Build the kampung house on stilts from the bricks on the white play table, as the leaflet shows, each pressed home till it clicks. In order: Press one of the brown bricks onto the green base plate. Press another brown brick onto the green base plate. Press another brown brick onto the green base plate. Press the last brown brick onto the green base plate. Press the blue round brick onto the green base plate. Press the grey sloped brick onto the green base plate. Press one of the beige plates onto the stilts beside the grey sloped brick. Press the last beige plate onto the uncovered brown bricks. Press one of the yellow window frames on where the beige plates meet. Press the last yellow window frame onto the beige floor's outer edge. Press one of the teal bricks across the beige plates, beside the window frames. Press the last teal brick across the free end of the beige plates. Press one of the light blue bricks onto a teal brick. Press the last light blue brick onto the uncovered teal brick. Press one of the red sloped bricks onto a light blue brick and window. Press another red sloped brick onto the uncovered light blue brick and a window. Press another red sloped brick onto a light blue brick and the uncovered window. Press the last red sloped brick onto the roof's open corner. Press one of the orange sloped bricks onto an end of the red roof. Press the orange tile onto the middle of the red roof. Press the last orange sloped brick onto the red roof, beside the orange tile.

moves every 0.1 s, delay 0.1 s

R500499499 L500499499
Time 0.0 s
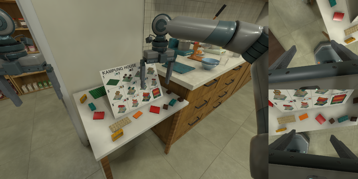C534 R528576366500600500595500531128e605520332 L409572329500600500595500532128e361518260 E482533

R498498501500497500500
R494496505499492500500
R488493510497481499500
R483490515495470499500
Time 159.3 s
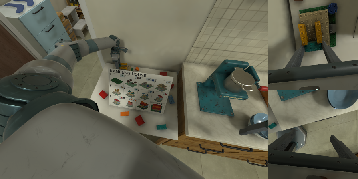C559 R630625257500600500583500444128e657526183 L465689421501600500493500400062e419592356 E534558

L499511500
L498505500
L498500500
L498499500
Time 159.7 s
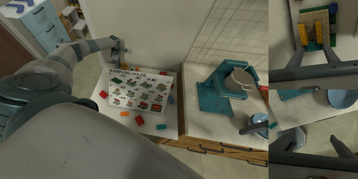C558 R630625257500600500583500444128e657526183 L465690422500600500493500400062e420592356 E534558

hold
hold
hold
hold
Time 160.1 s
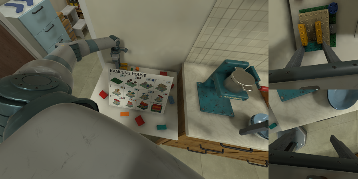C559 R630625257500600500583500444128e657526182 L465689421500600500493500400062e419592355 E534558

hold
L499499496
L499499492
L498499487e492496499
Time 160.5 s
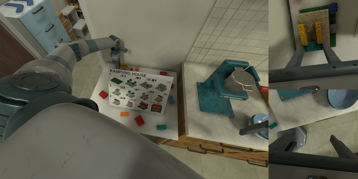C559 R630625256500600500583500444128e657526182 L465689420500600500493500400062e419592355 E534558

L497499483
L496499483
L497499484
L497499489
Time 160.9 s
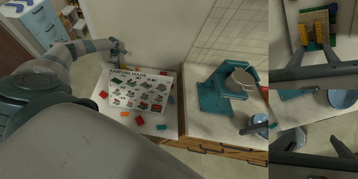C559 R630625256500600500583500444128e657526182 L464689415500600500493500400062e414590354 E534558

L498499492
hold
hold
hold
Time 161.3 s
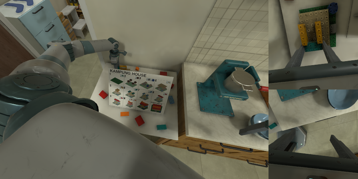C559 R630625257500600500583500444128e657526182 L464689413500600500493500400062e412590353 E534558

L500499499500500500510
L500499499500500500508
hold
hold
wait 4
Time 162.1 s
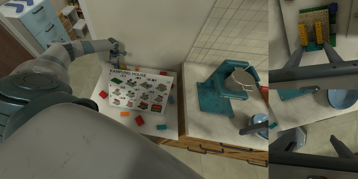C559 R630625257500600500583500444128e657526182 L464689413500600500493500400070e412590353 E534558

L500497499
L499490499
L500479499
L503461496500502500500
L508445491500504500500
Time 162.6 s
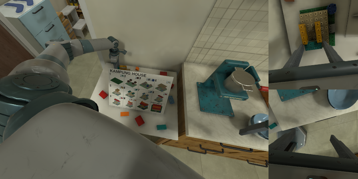C559 R630625256500600500583500444128e657526182 L464683412500600500492500400070e410587353 E534558

L516437481500507500500
L523436472500509500503
L529439464500512500500
L533440461499513500500
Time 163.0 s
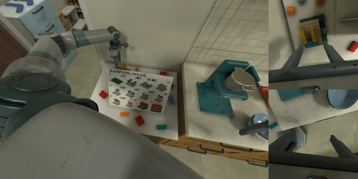C559 R630625257500600500583500444128e658526182 L471662405500600501482501402073e404579353 E534558

L534442460499514500500
L535443460499514500504e510484510
L534443460499515500500
L534443459499516500500
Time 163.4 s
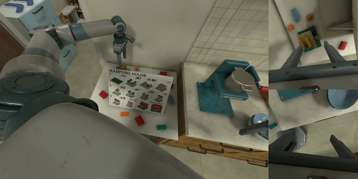C559 R630625257500600500583500444128e657526182 L483642391500600501466501406077e405573356 E534558

L536445456499517500500
L537449454499518500500
L539460448499518500500
L540473442499518500503
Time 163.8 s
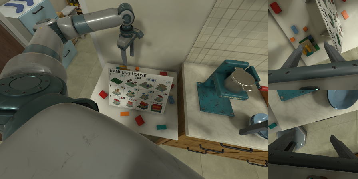C559 R630625257500600500583500444128e657526182 L495624376500600501447501415077e412569360 E534558

L540490437499518500500
L539503435499519500500
L538514434499519500500e546508511
L537520435499519500500e550507510
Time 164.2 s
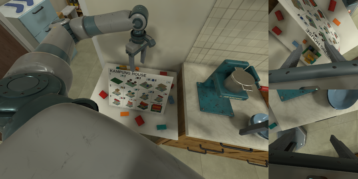C559 R630625257500600500583500444128e657526182 L508622357500600501431500427080e423572363 E534558

L535526437499518500500e551512507
L533533439499518500500e552524502
L531540443499518500500
L530545446500518499500
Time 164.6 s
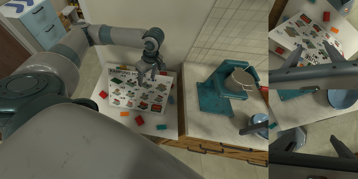C559 R630625257500600500583500444128e657526182 L520632335499600500417500444080e440576366 E534558

L528549450500517499500
L528551451500517499500
L527552452499516500500
L527552451499516500500
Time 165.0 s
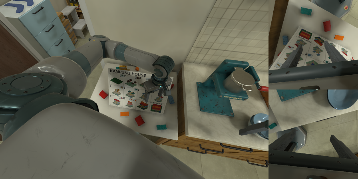C559 R630625257500600500583500444128e657526182 L531650318499600500407500463080e457589362 E534558

L527552452500515499500
L527552452500514499500
L527553454500513499500
L525553456500511499500
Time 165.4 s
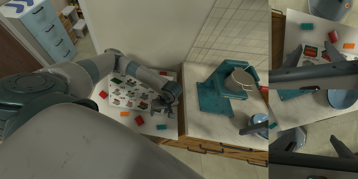C559 R630625257500600500583500444128e657526182 L540669301499600500402499480080e472603354 E534558

L520551464500509499500
L514546473500508499500
L508535485
L503524492500503499500
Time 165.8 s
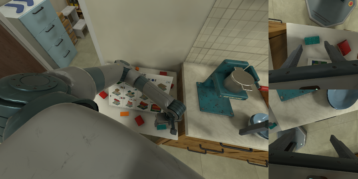C559 R630625257500600500583500444128e657526183 L548688288499600500400499492080e483615342 E534558

L500512498
hold
L499501500
hold
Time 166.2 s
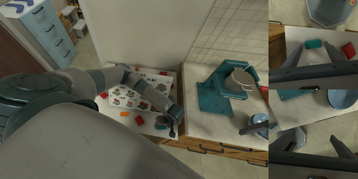C559 R630625257500600500583500444128e657526183 L548691288500600500400500493080e483616341 E534558

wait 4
L498499501
hold
hold
hold
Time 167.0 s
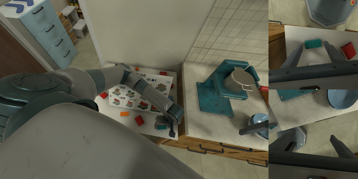C559 R630625257500600500583500444128e657526183 L548691288500600500400500493080e483616342 E534558

L500504500
L500509500500499500500
L499513499
L499513499
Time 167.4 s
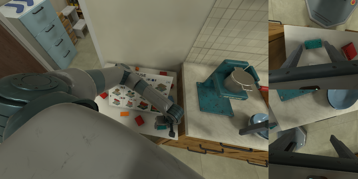C559 R630625257500600500583500444128e657526183 L548693288500600500400500493080e483617341 E534558

L499510499
L499507500
hold
L499501500
